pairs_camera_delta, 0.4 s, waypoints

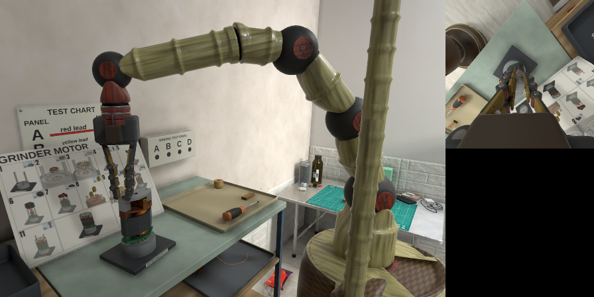R -241 101 664, 0 97 22, -99 3 -14, 16. Camera 440, 0 -97 -22

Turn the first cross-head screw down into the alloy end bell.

position x=+5 y=+0 z=+4 rotation rx=+0.0 ry=-54.8 rz=-12.8
